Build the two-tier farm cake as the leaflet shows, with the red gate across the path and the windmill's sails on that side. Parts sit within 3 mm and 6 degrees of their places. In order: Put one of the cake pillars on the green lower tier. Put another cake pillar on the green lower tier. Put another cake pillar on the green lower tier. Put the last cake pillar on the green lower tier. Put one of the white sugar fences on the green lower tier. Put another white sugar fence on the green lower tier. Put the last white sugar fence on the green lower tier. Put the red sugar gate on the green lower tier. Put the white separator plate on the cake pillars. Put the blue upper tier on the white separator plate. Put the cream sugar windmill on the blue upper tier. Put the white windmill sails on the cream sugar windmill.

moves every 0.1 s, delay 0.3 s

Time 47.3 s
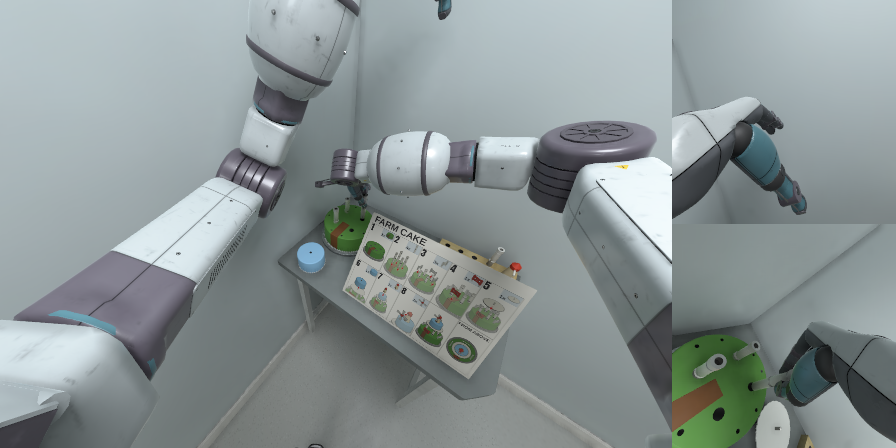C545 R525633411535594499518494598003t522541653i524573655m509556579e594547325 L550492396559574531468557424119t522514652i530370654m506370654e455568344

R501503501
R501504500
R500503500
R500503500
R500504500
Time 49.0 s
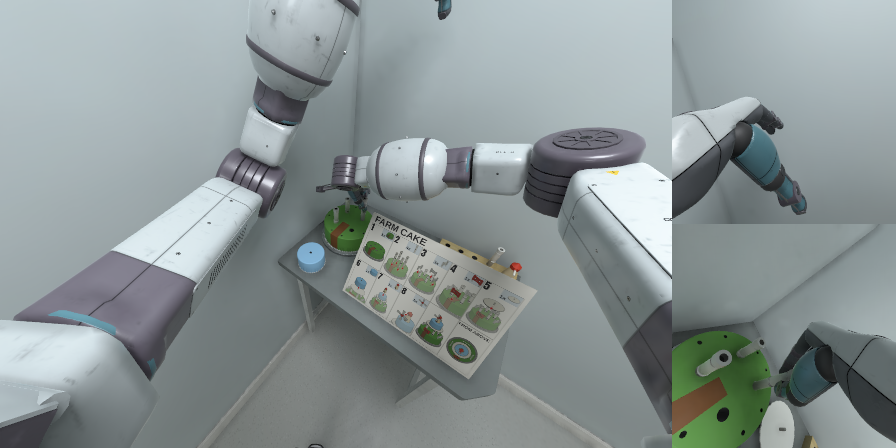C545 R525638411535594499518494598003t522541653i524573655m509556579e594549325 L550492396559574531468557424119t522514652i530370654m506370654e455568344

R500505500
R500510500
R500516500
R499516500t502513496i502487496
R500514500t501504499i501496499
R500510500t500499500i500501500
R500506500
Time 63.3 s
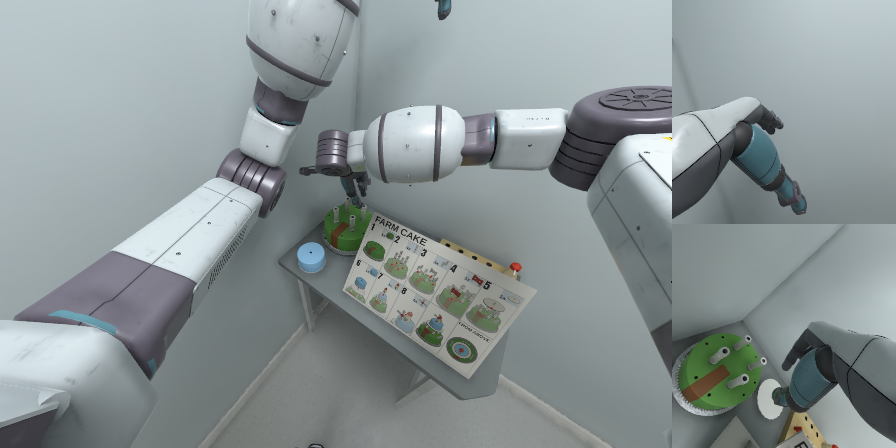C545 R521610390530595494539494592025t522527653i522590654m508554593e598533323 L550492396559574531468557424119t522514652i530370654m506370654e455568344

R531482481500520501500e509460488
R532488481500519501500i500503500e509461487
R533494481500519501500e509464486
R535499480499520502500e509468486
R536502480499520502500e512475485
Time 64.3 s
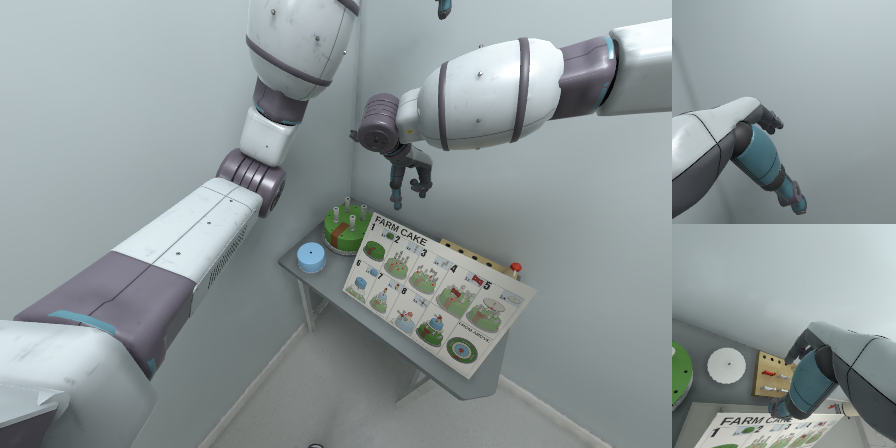C545 R554600369513597480589497545046t522512653i521603655m508554593e614507309 L550492396559574531468557424119t522514652i530370654m506370654e456568344

R538522480498519502500
R538524481498519502500e525515483
R538526482498519503500e524515482
R537528483498519503500
R537532482497519503500
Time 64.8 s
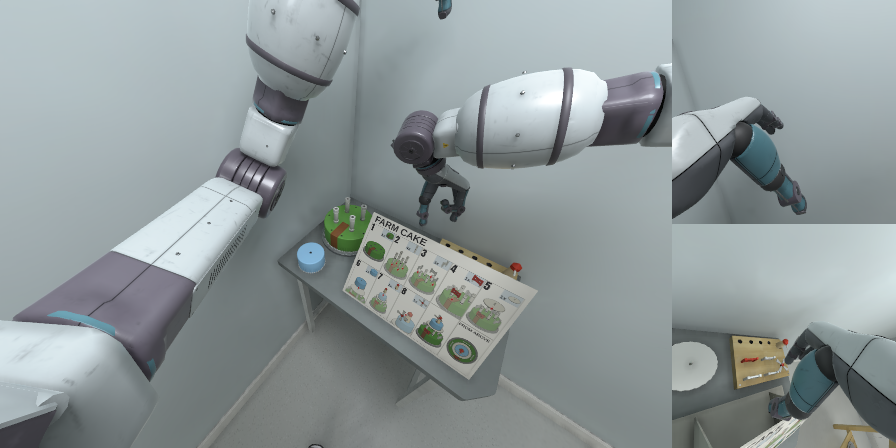C545 R572609359502597475599502515046t522512653i521603655m508554593e626514303 L550492396559574531468557424119t522514652i530370654m506370654e455567344

R537533483498518503500
R536535484498518503500
R534536485498518503500
R532538485498518504500
R529539487499518504500
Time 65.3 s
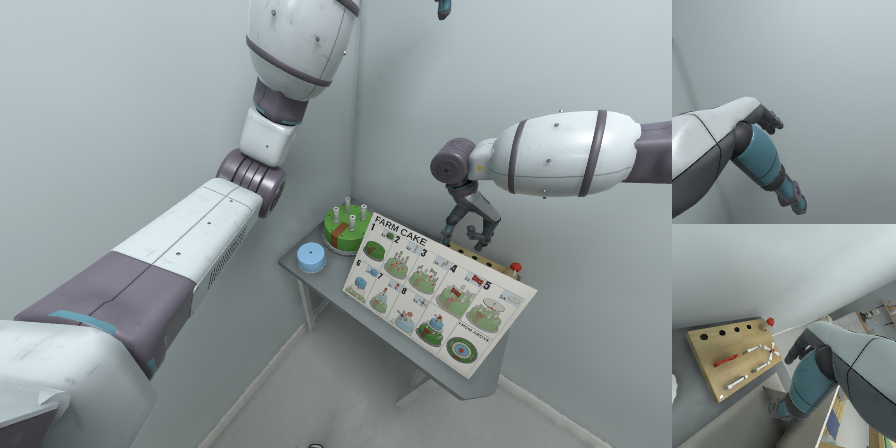C545 R591625350487596474598508481046t522512653i521603655m508554593e639524293 L550492396559574531468557424119t522514652i530370654m506370654e455568344

R525538489499517503500
R519533493500515502500
R512527495500512502500
R506520497500509501500
R503513498500506500500
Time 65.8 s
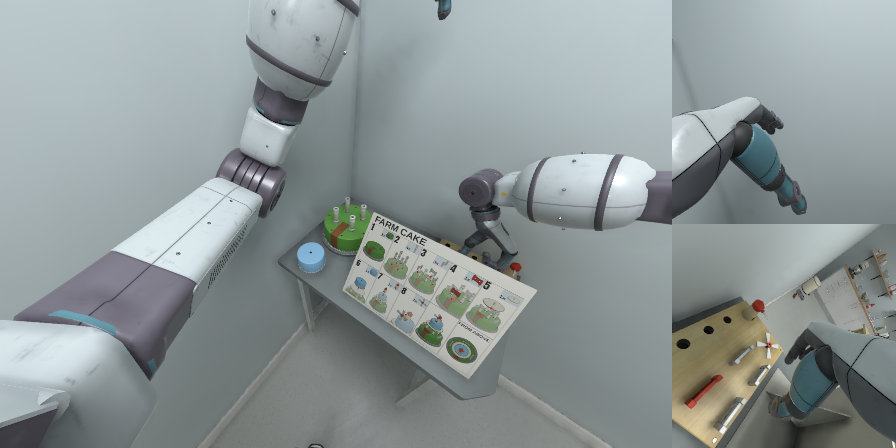C545 R606645344473594477586512450046t522512653i521603655m508554593e647537284 L550492396559574531468557424119t522514652i530370654m506370654e455568344

R501507500
R500503500500501500500
hold
hold
R500507499
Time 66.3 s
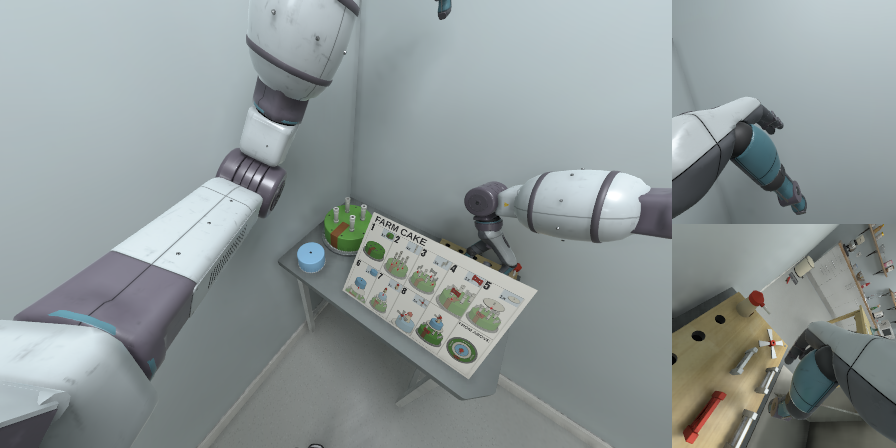C545 R608653343469593481579514440046t522512653i521603655m508554593e649543282 L550492396559574531468557424119t522514652i530370654m506370654e455567344

R500516499
R500522499
R500521499t500503500i500498500
R501517500t500507500i500495500
R500513500t500510500i500491500
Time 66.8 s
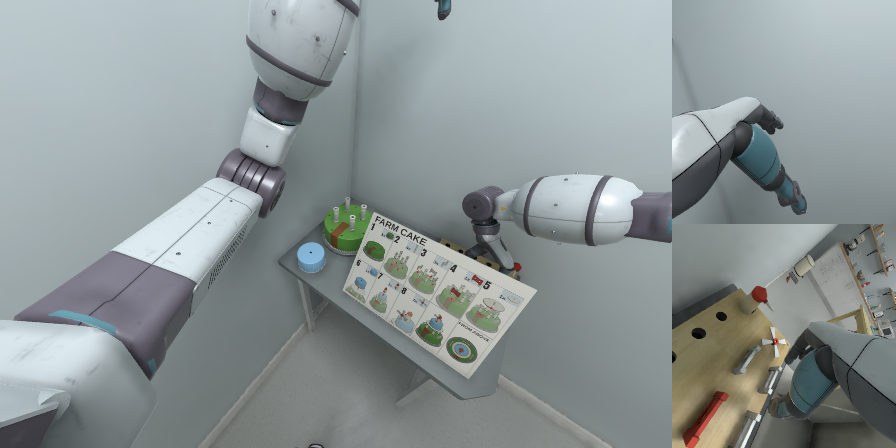C545 R608659342469593481579513440046t522512653i521603655m508554593e648546284 L550492396559574531468557424119t522514652i530370654m506370654e455568344

Rt500511500i501490500
Rt500501500i500498500
R500500500t500504500i500495500m500500498
Rt500510499i501490499m500499496
Rt501513498i502488498
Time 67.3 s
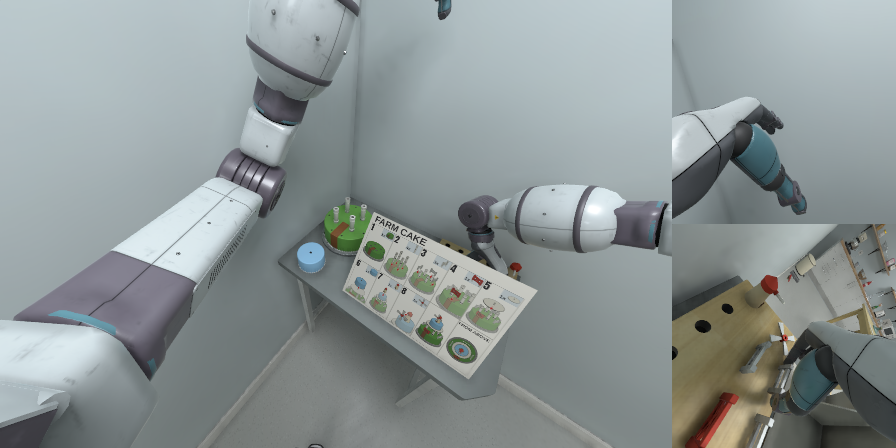C545 R608664342469593481579514440034t522521653i522596655m508554593e647548285 L550492396559574531468557424119t522514652i530370654m506370654e455567344

Rt501516498i502485498m500500496
Rm500500496
Rm500500496
R500499500m500500496
R500495500
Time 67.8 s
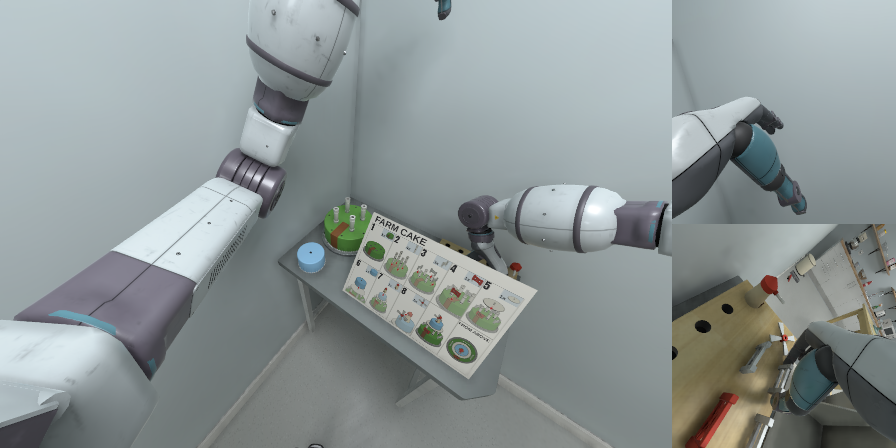C545 R608664342469593481579514440032t521522653i522595655m508554587e647548285 L550492396559574531468557424119t522514652i530370654m506370654e455568344

R500489500t502514498m500500496
R499483501
R496479503500501500500m500501497
R490475507500506500500
R482472512500512500500e495489507
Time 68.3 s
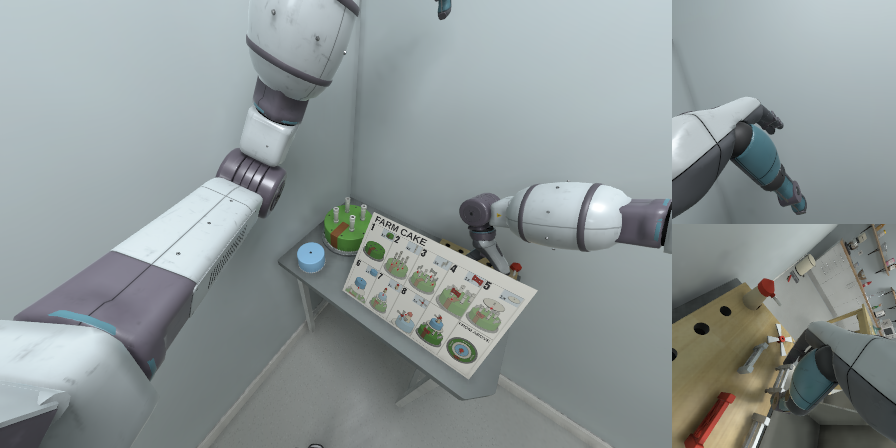C545 R608661342469593481579514440032t522522653i522595655m508554581e647547284 L550492396559574531468557424119t522514652i530370654m506370654e455568344

R474469518499515500500e490488513
R468467522499517501500e487490517
R463467526500517501500
R461468526500517500500
R461470527499516500500
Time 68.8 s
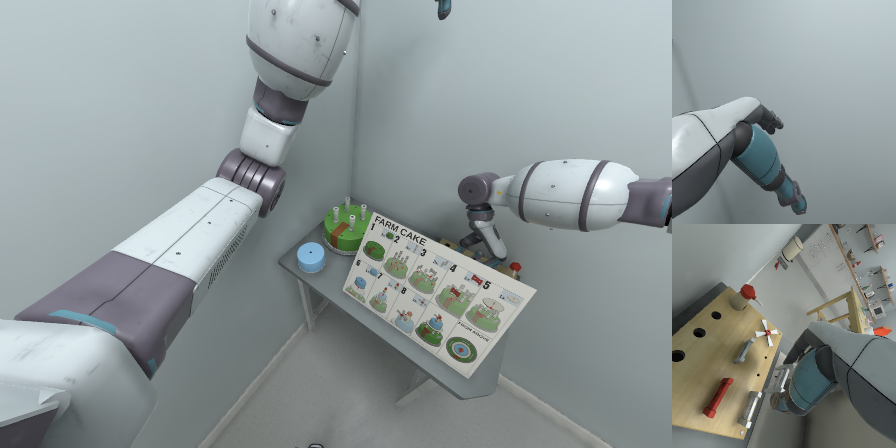C545 R599647349467593487567513427032t522522653i522595655m508555579e646542286 L550492396559574531468557424119t522514652i530370654m506370654e455568344

R460472527499516501500
R459474528500516501500e479493522
R458476529500517501500e477492522
R458478530500517501500e476494522
R457479530500516501500e475496521
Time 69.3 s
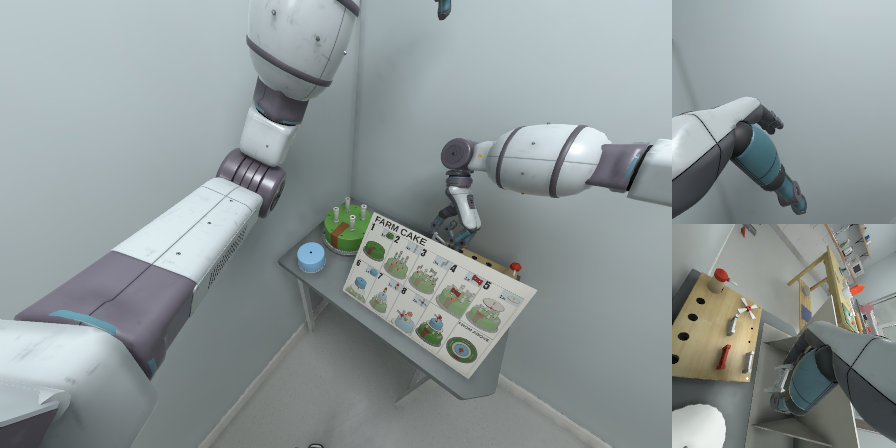C545 R576629365464593498539513409032t522522653i522595655m508555579e634537299 L550492396559574531468557424119t522514652i530370654m506370654e455568344

R456482529500516501500e474497521
R456484530501517500500
R455486531501517500500
R454488531501517501500
R454492531500517501500
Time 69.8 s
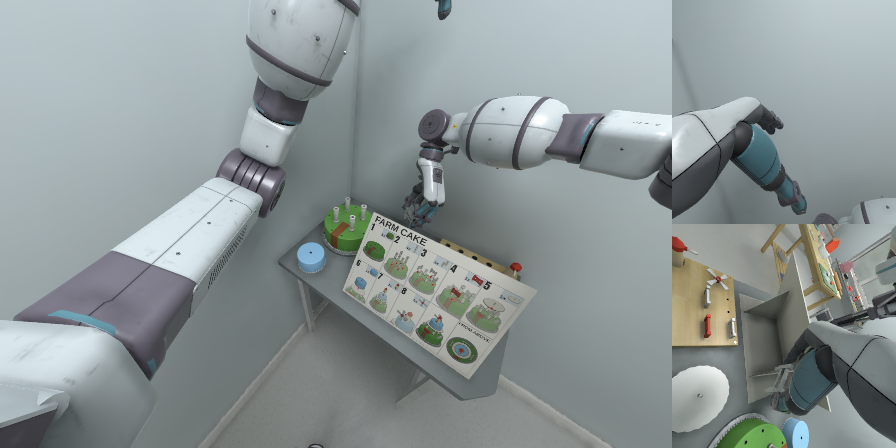C545 R553618381466593509509513401032t522522653i522595655m508555579e620535311 L550492396559574531468557424119t522514652i530370654m506370654e455567344

R454494531500517501500
R454498531501517500500e465502518
R454501532502517500500e463503517
R454506532501518501500e462507516
R455513531501518501500
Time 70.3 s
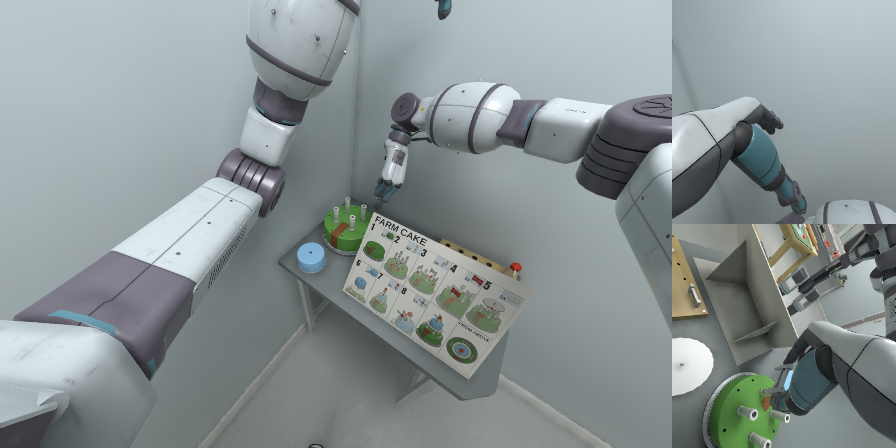C545 R528614398470594519478513403032t522522653i522595655m508555579e601536322 L550492396559574531468557424119t522514652i530370654m506370654e455567344

R457522530501517500500
R459527529502516500500
R465534525502514500500
R472540519502511500500
R482541513501507500500
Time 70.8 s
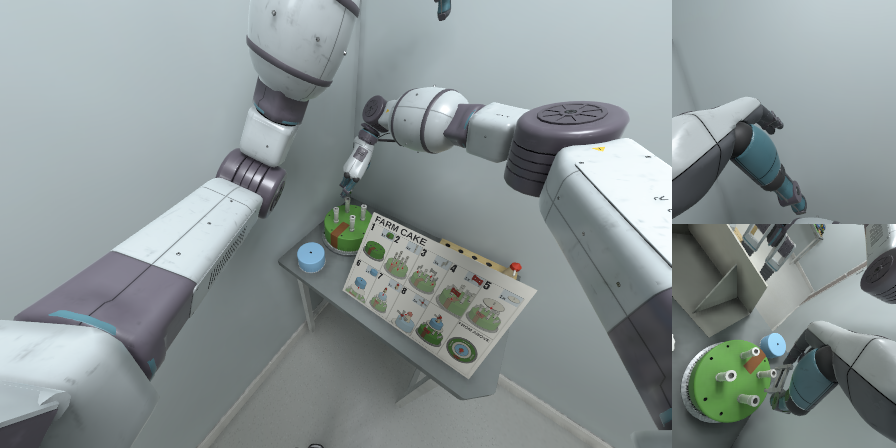C545 R505622414478594527449513415032t522522653i522594655m508555579e579543330 L550492396559574531468557424119t522514652i530370654m506370654e455567344

R490538508
R496530504
R499522501
R501511500
R501505500
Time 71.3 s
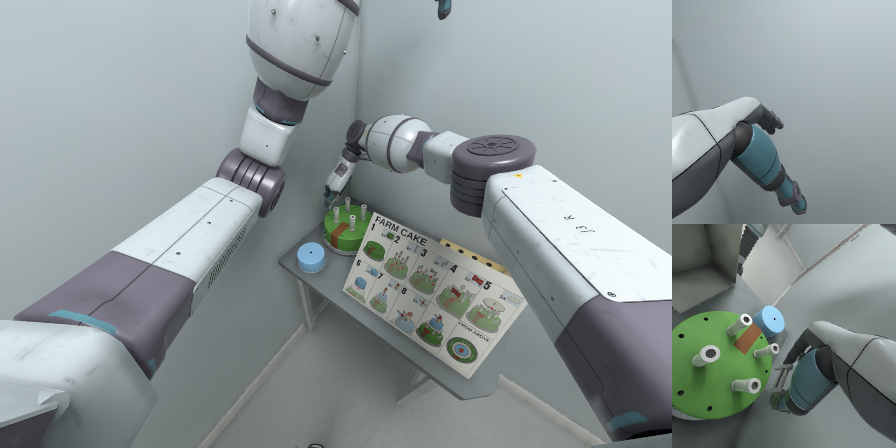C545 R496640421481594530440513421032t522522653i522594655m508555579e565555332 L550492396559574531468557424119t522514652i530370654m506370654e456567344

R501501500501500500500
R500501500
hold
hold
R500504500
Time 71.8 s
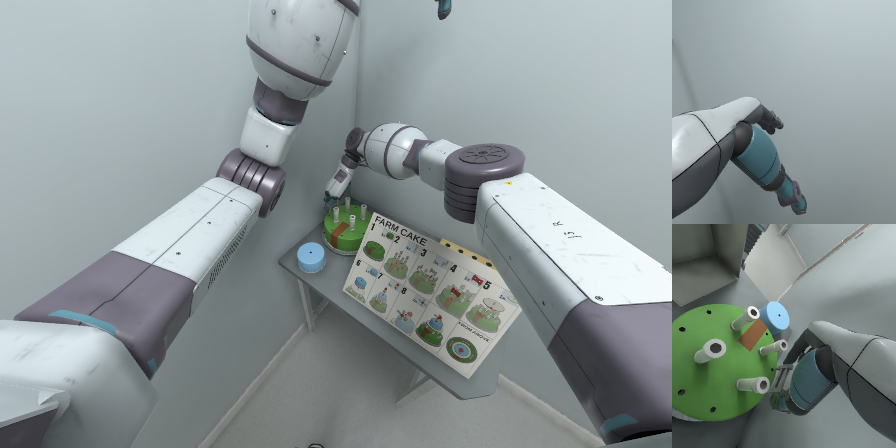C545 R496644421481593531440514421032t522522653i522594655m508555579e563558332 L550492396559574531468557424119t522514652i530370654m506370654e455568344

R500507500500501500500
R499507500
R500504501
R500503500
R500504500
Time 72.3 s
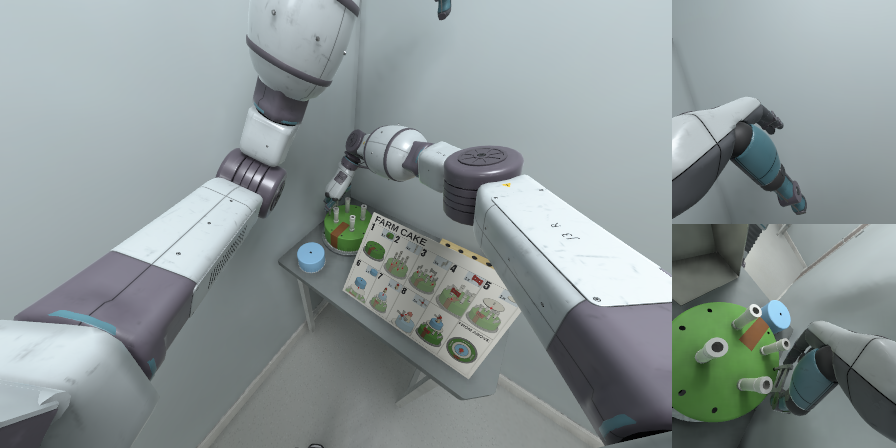C545 R495646421481593531439514422032t522522653i522594655m508555579e563560332 L550492396559574531468557424119t522514652i530370654m506370654e455568344

R500504500
R500504500
R500504500
R500502500
hold
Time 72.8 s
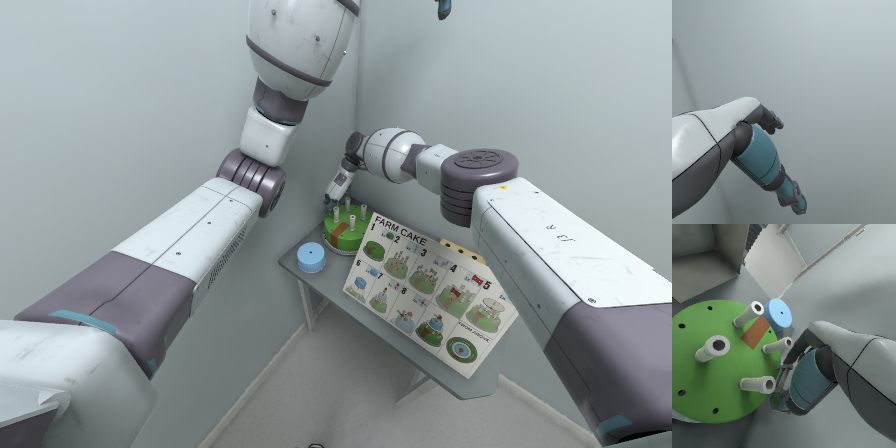C545 R495648421481593531439513422032t522522653i521595655m508555579e562561332 L550492396559574531468557424119t522514652i530370654m506370654e455568344

hold
hold
R500500500
hold
R500502500
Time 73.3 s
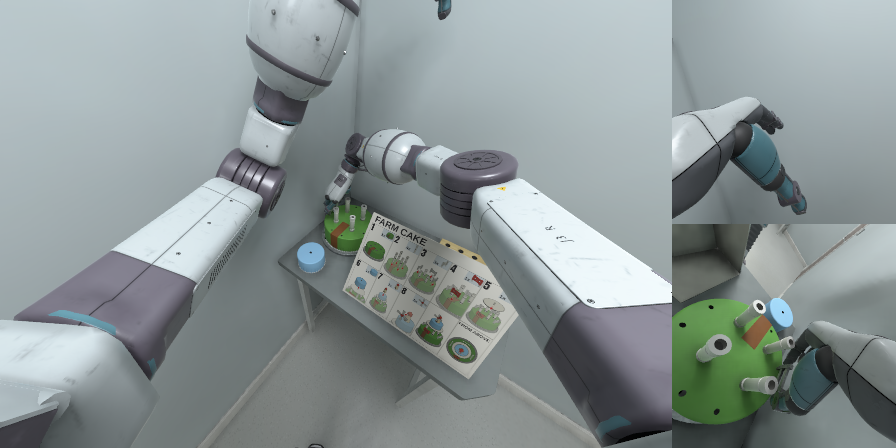C545 R495649421481593531439514422032t522522653i521595655m508555579e562561332 L550492396559574531468557424119t522514652i530370654m506370654e455568344

R500504500t500511499i501489499m500501499
R500504500499500500500t500504500i500496500m500501500
R500503500t500499500i500501500m500499500
Rm500499501
R500501500t500499500
Rt500499500i500501500
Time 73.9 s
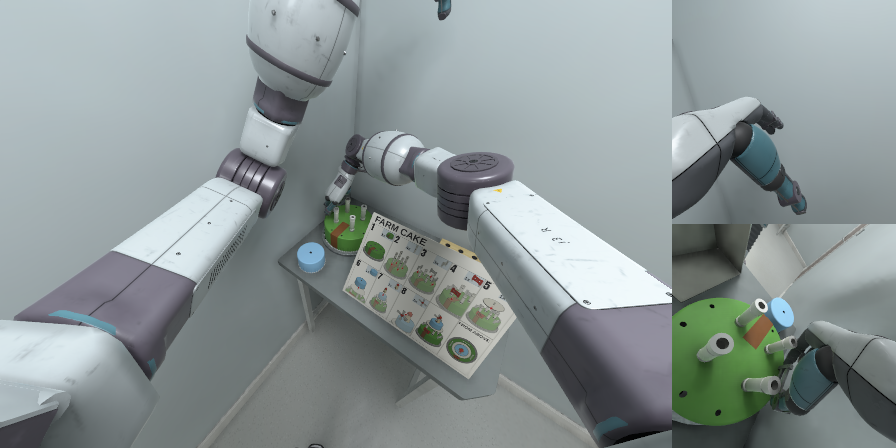C545 R495650421481593530439513422034t522521654i521595655m508556579e561562332 L550492396559574531468557424119t522514652i530370654m506370654e455568344

Rt500497500i500503500
Rt500493500i500507500m500500504
Rt500494500i500505500m500500507
Rt500497500i500502500m500499509
Rm500500507
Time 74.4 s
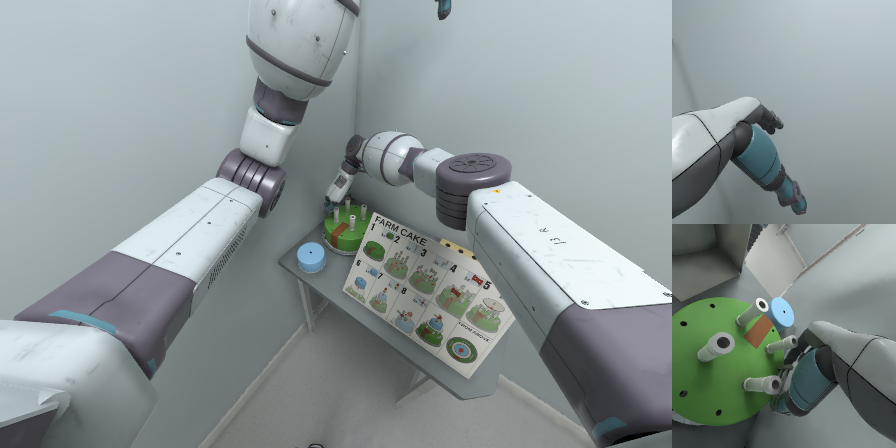C545 R495650421481593530439513422038t522518654i521599655m508555580e560563332 L550492396559574531468557424119t522514652i530370654m506370654e455568344

R500498500m500500505
R501489500m500500503
R502479499m500500502
R505467497499502501500
R511462493498505501500
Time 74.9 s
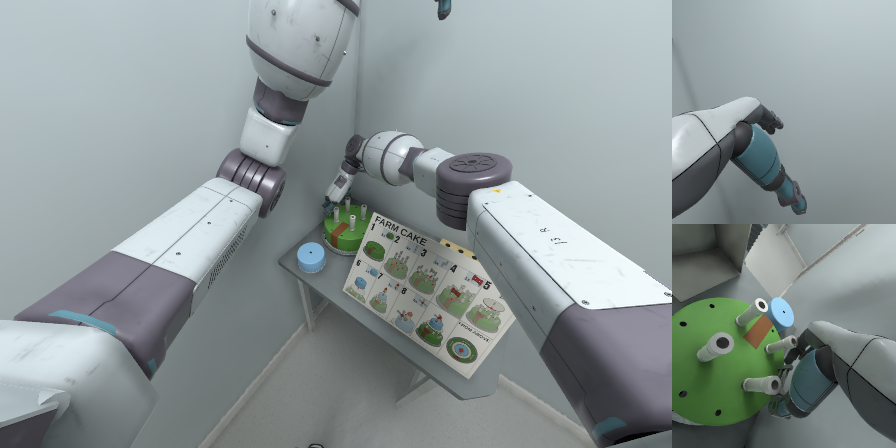C545 R496649421481593530439513422044t522514654i521602655m508554591e561562332 L550492396559574531468557424119t522514652i530370654m506370654e455568344

R519459488496510501500e544468495
R526461483494514502500t500499500i500501500
R532467479493516503500
R535475476492517503500
R538482475492517503500t500499500i500501500
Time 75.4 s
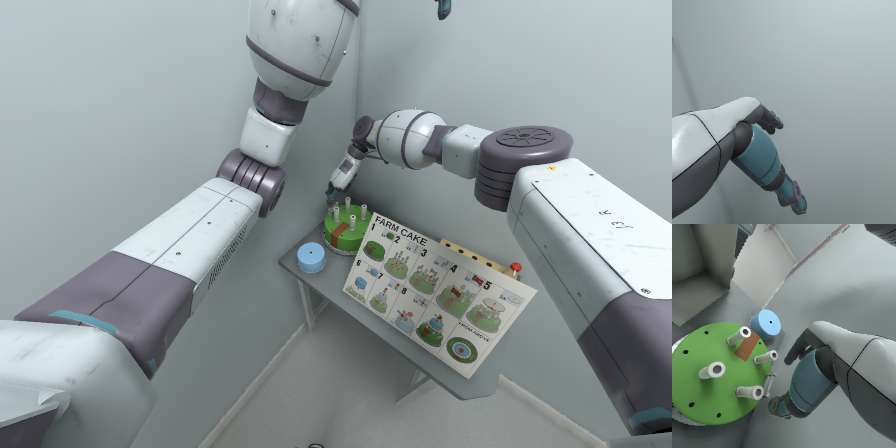C545 R503629417484595529429509430044t522514654i521602655m508554592e581547330 L550492396559574531468557424119t522514652i530370654m506370654e456568344

R539487475493517503500
R540492474493517502500
R540495473493517502500
R541499473493517502500e546490470
R541503472493517502500e543492468
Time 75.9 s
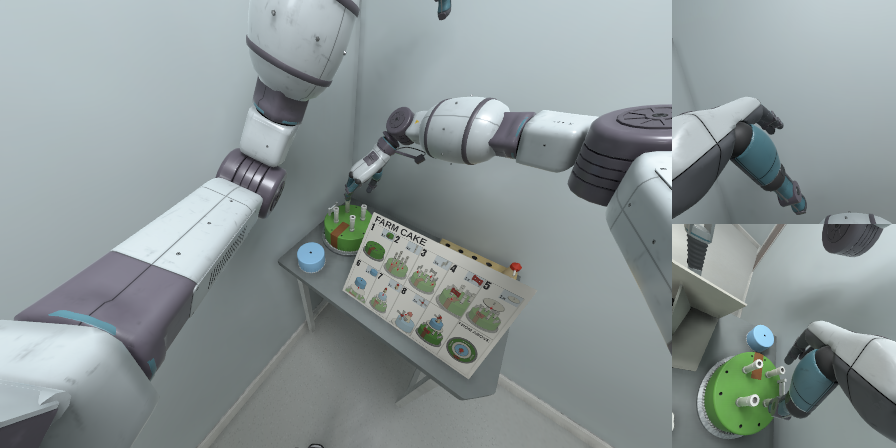C545 R523620403489597521410499455046t521513654i521603655m508554592e610538318 L550492396559574531468557424119t522514652i530370654m506370654e455568344

R541505472493517502500e541494466
R541507473493517502500e539495465
R541511472493517502500
R541513472493517501500
R541513473494517501500
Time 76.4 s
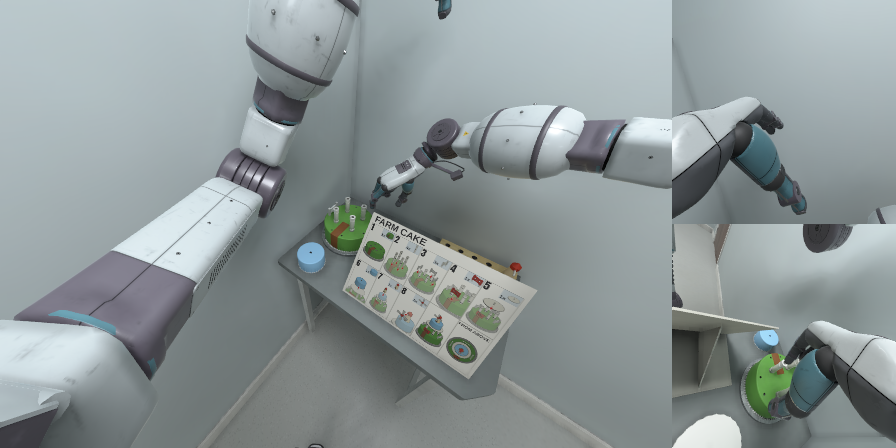C545 R542621390491599514402493483046t522513654i521604655m508554592e629534304 L550492396559574531468557424119t522514652i530370654m506370654e455568344

R541516473494517501500
R540520472493517500500
R539520474493518500500
R537522475493518500500
R536525476493517500500
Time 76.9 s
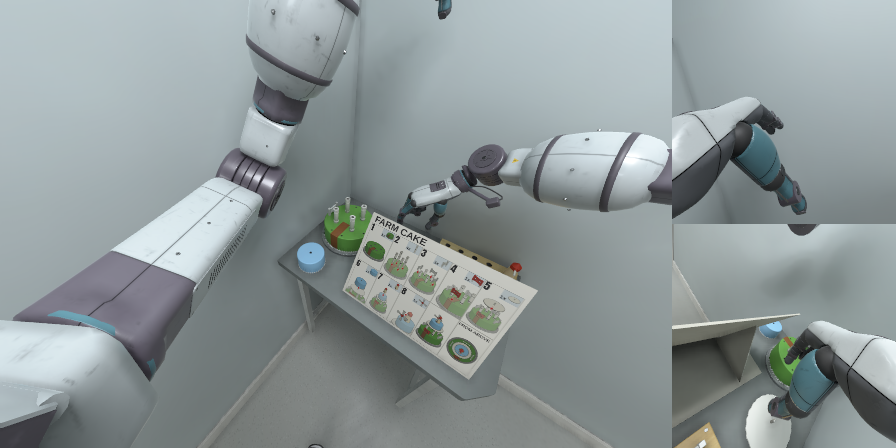C545 R566630373492600504402492520046t522513654i521604655m508554592e649534281 L550492396559574531468557424119t522514652i530370654m506370654e455568344

R533527477494516501500e516511471
R531528480494516500500e514514473
R524527484494514500500e511516478
R517523489495512500500e507513485
R511520493497509500500
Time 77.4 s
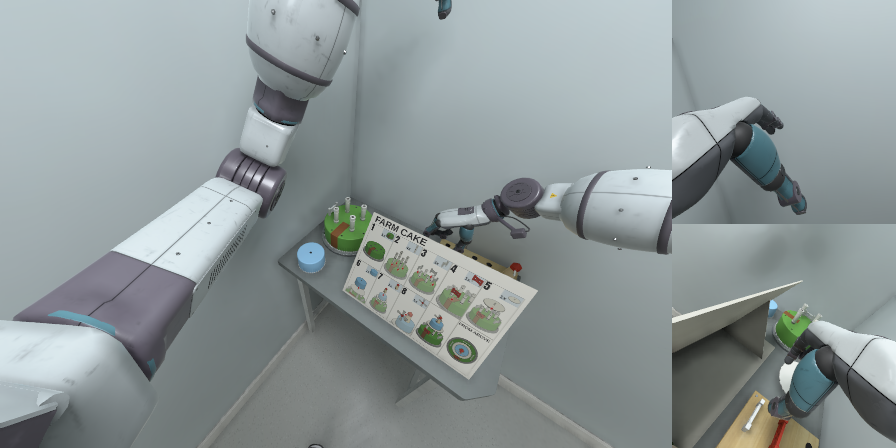C545 R585643360491599494414495550046t522512654i521604655m508554592e659538265 L550492396559574531468557424119t522514652i530370654m506370654e455568344

R506515497499505500500
R502510498499502500500
R500505499
hold
hold
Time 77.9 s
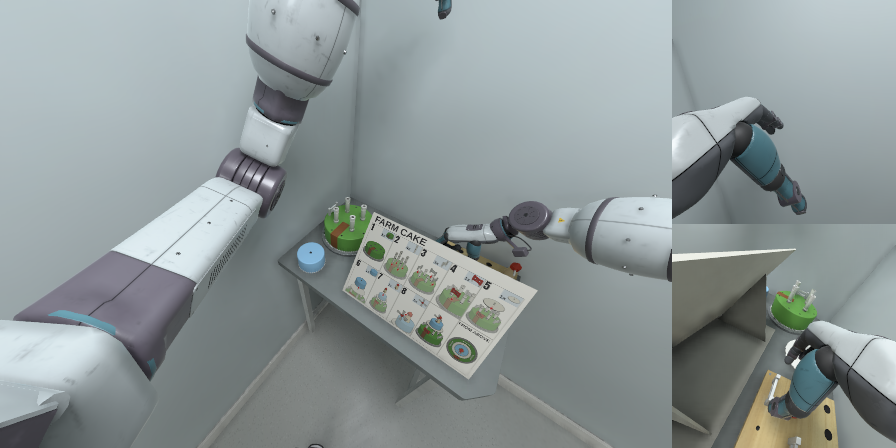C545 R590653356490599490421498562046t522512654i521604655m508554592e661542261 L550492396559574531468557424119t522514652i530370654m506370654e455568344

hold
R500508501
R499515501
R499520500
R500519501t500501500i500499500
R501516500t500505500i500496500
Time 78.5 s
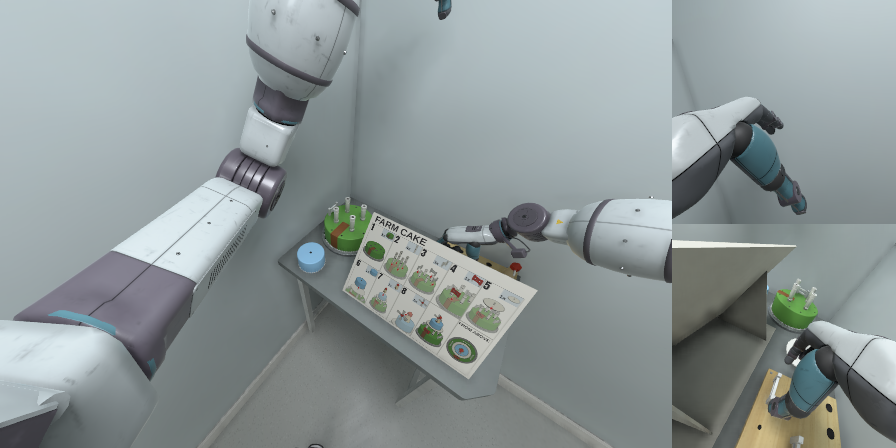C545 R590655356490599490421498562046t522512654i521604655m508554592e660544262 L550492396559574531468557424119t522514652i530370654m506370654e455568344

R500511499t500508500i500492500
R500505500t500511500i501490500
Rt500500499i500499500
Rt500503499i500496499m500500499
Rt501509499i501491499m500500496
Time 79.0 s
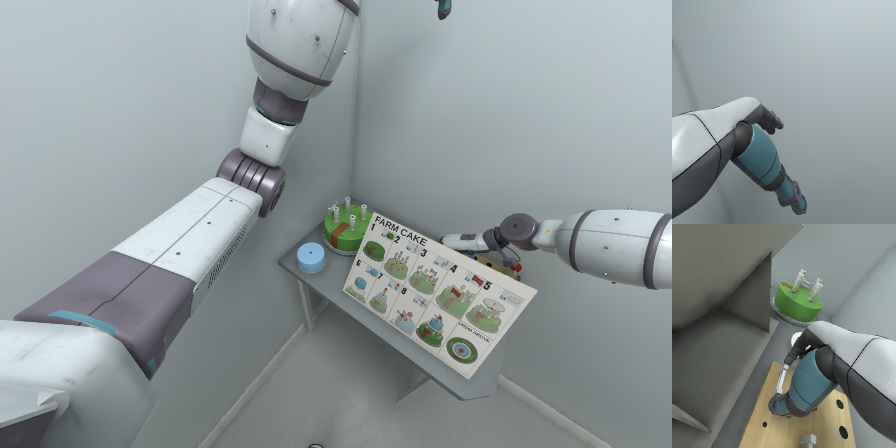C545 R590663356490599490421498562037t522518654i521598655m508554592e659548264 L550492396559574531468557424119t522514652i530370654m506370654e455567344

Rt501515498i502485498
Ri502487498m500500496
Rt501514498i502486498m500500496
Rm500500496
Rm500500496
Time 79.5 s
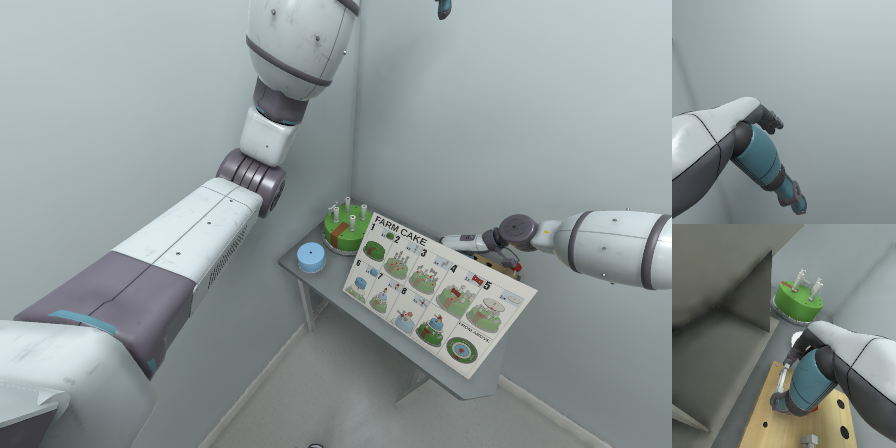C545 R590663356490599490421498562032t522522653i522594654m508554589e659548264 L550492396559574531468557424119t522514652i530370654m506370654e455568344

R500495500m500500496
R500489500
R500483501m500500497
R498479502
R491474509m500501498
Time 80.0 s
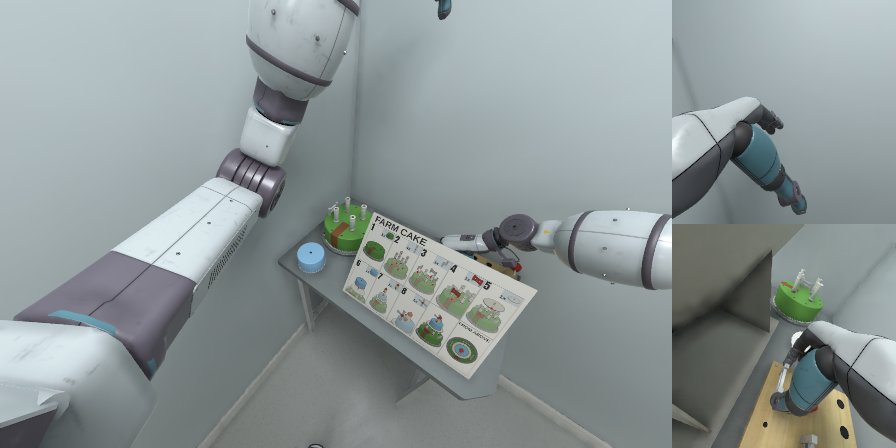C545 R590662356490599490421498562032t522522653i522594654m508554582e659547263 L550492396559574531468557424119t522514652i530370654m506370654e455567344

R484472517
R475472527
R468474534
R464478538
R463481539e475488540
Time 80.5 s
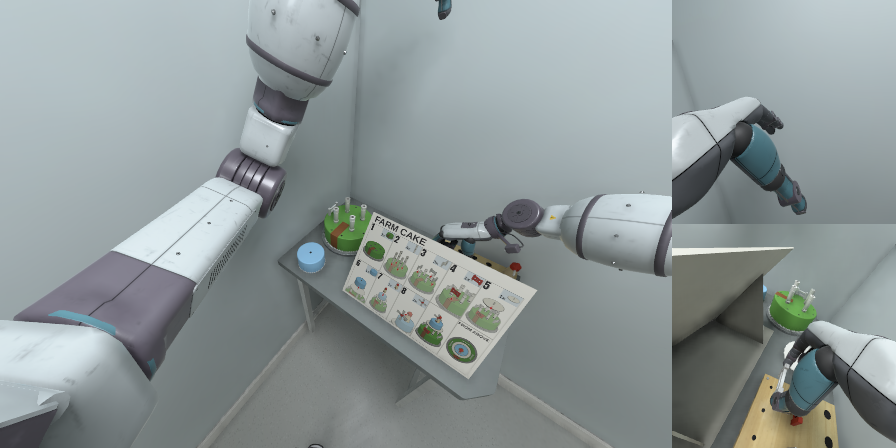C545 R585649362490599490421498562032t522522653i522594654m509555579e657540268 L550492396559574531468557424119t522514652i530370654m506370654e455568345

R463484539e472490541
R463486540e470493539
R462488541
R462490541
R461493540
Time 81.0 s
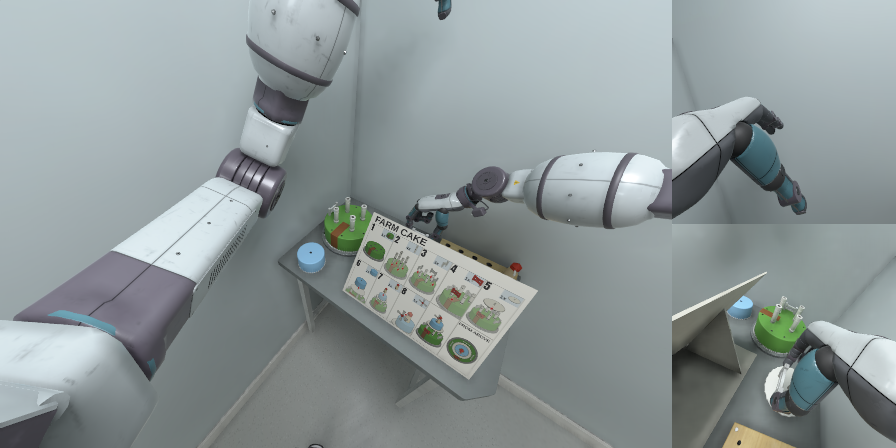C545 R566639381490599489421499562032t522522653i522594654m509555579e643535289 L550492396559574531468557424119t522514652i530370654m506370654e455567344

R461494541
R462495541
R462498541
R463503540
R464507538
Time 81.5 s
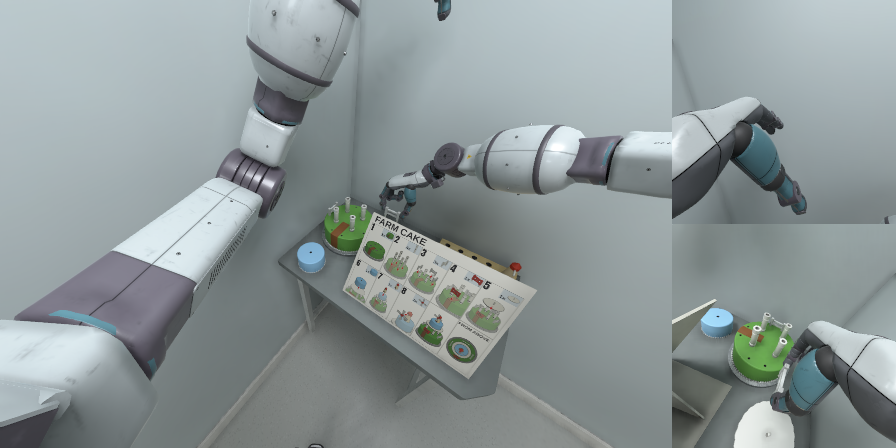C545 R546634404490599489421499562032t522522653i522594654m509555579e624536308 L550492396559574531468557424119t522514652i530370654m506370654e455568344

R470512533
R477517525
R487519515
R494516507
R499510503
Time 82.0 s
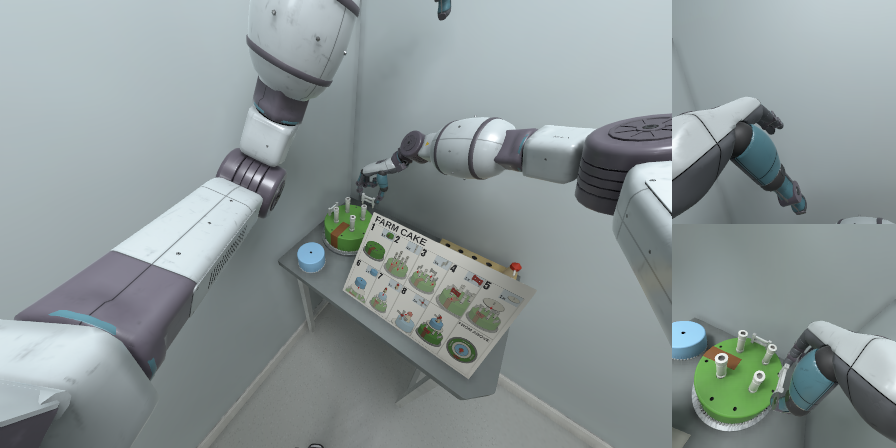C545 R528637423490599489421499562032t522522653i522594654m509555579e602546322 L550492396559574531468557424119t522514652i530370654m506370654e456568344

hold
R500502499
hold
hold
hold
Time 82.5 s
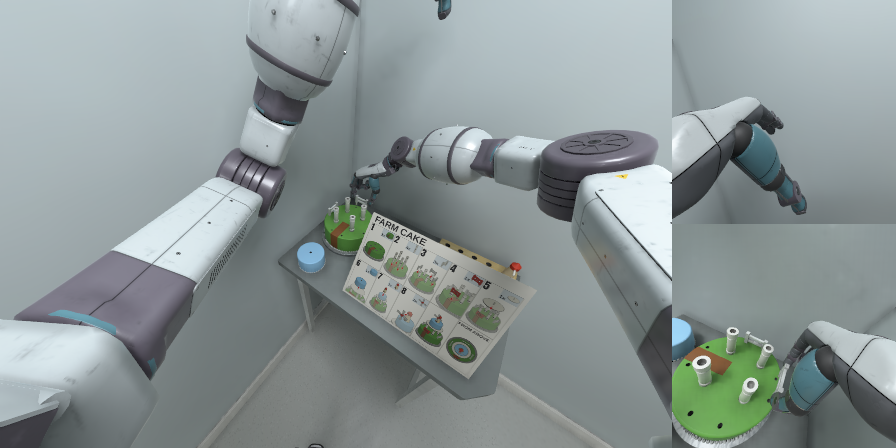C545 R525643427490599490421498562032t522522653i522594654m509555579e598550324 L550492396559574531468557424119t522514652i530370654m506370654e455568344

R501504500
R501507499499501501500
R500508498
R500504500
R500502501
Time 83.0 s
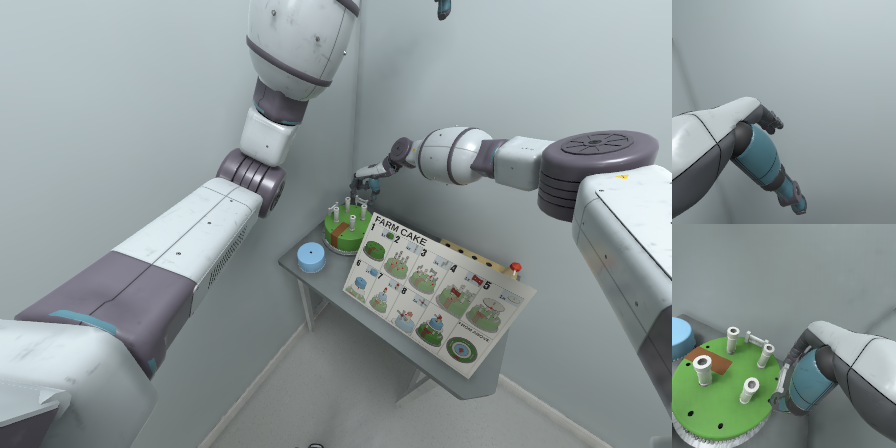C545 R525644426490599490421498562032t522522653i522594654m509555579e598551324 L550492396559574531468557424119t522514652i530370654m506370654e455568344

R500503500
R500505499
R500505500
hold
R500502500
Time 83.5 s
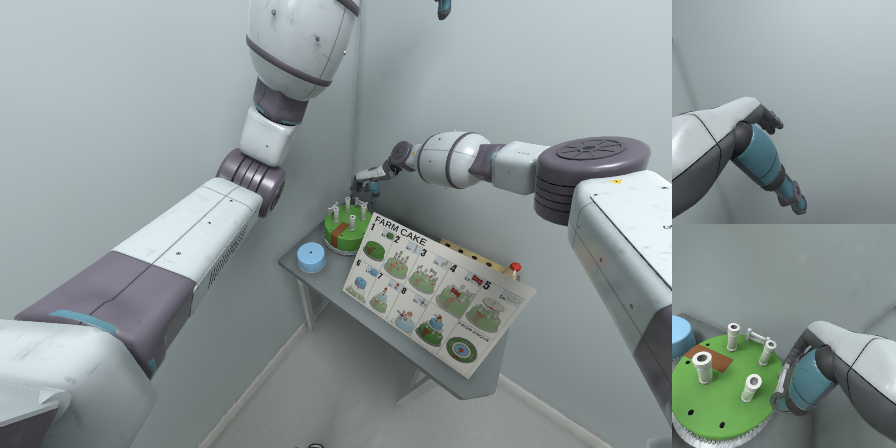C545 R525647426489599489422498562032t522522653i522594654m509555579e598552324 L550492396559574531468557424119t522514652i530370654m506370654e455568344

hold
hold
hold
hold
hold
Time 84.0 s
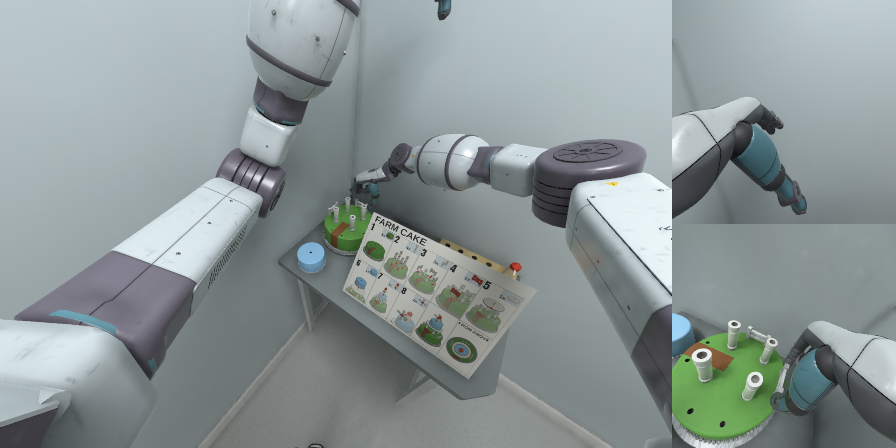C545 R525648426489599489422498562032t522522653i522594654m509555579e597553324 L550492396559574531468557424119t522514652i530370654m506370654e455568344

hold
R500501500
R500503501t501511499i501490499
R500504501499500499500t500504500i500496500
R500503500t500499500i500501500
R499501500
Rt500499500
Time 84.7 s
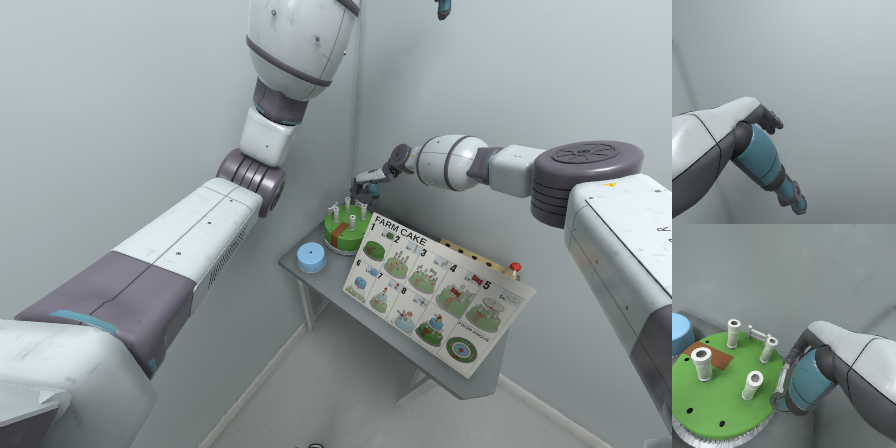C545 R525649426489599489422498563033t522522653i522594655m509555579e597553324 L550492396559574531468557424119t522514652i530370654m506370654e455568344

Rt500499500i500501500
Rt500497500i500503500
Rt500493500i500507500m500499504
Rt500495500i500505500m500500507
Rm500500507
R501497499m500500508
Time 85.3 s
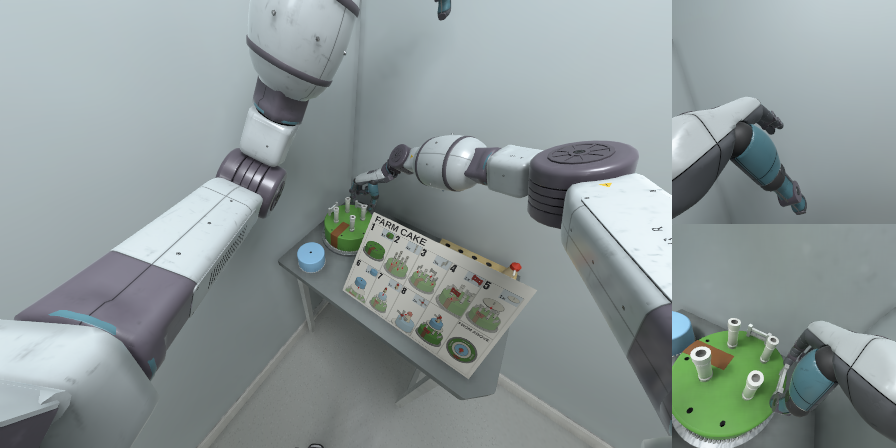C545 R525649426490599488422499562037t522519653i522597655m509555579e596554324 L550492396559574531468557424119t522514652i530370654m506370654e455568344

R503487498m500500506
R508478495501500500500m500500505
R516475488502500500500
R526477479503500499500t500498500i500502500
R534482472503500499500
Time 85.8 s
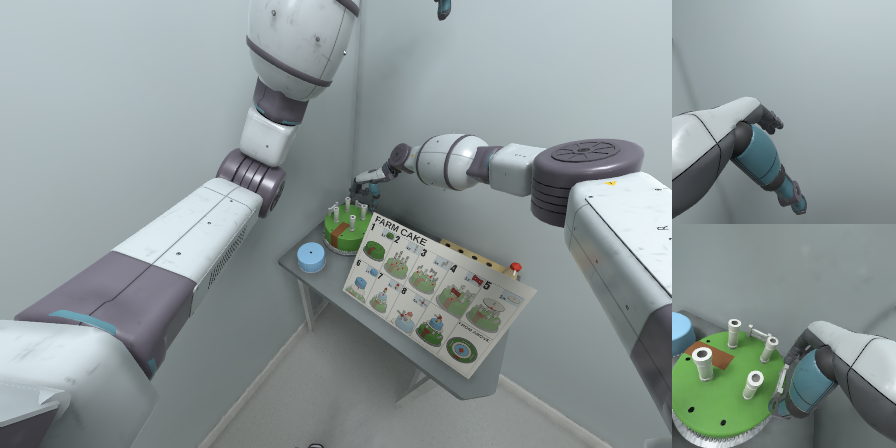C545 R526646425490599488422499563044t522514653i522602655m508555591e599550323 L550492396559574531468557424119t522514652i530370654m506370654e455567344

R539486469504500499500t500499500
R542492468503500499500
R542495468503499498500
R542498468503499498500
R542501467503500499500
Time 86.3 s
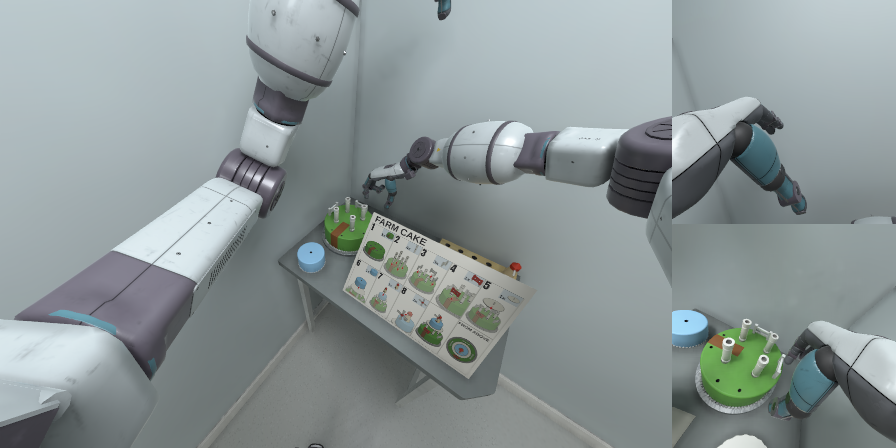C545 R539637415492600495422497563046t521512653i522603655m508555593e617539314 L550492396559574531468557424119t522514652i530370654m506370654e455568344

R542502467503500499500
R542503467503500498500
R542504468503500498500
R542506467503500499500
R542507467503500499500
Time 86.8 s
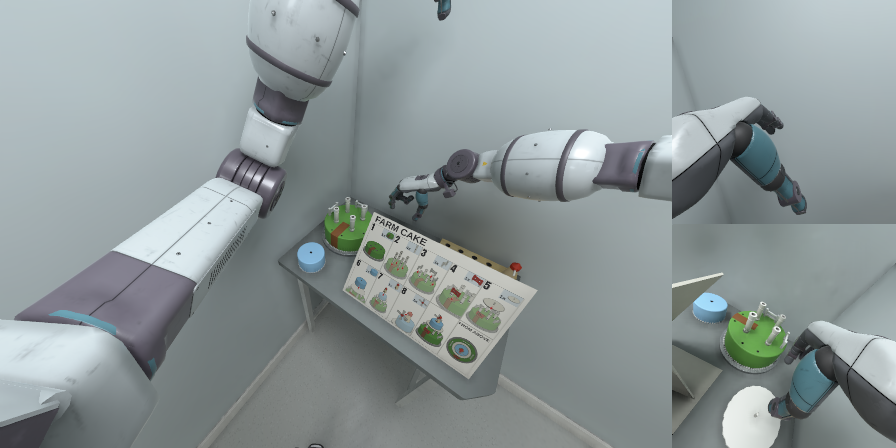C545 R564636396495600502422494562046t521512653i522603655m508555593e641532291 L550492396559574531468557424119t522514652i530370654m506370654e455568344

R542507468503499498500
R541508468503499498500
R541510467503500498500
R541512467503500499500
R541512469503500499500
